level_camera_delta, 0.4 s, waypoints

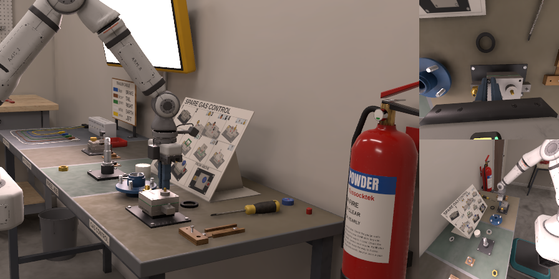R -114 390 1395, 0 100 0, 57 0 -82, 7. Camera 465, 1 18 98, 100 -3 0

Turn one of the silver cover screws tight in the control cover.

R500500500500502500510
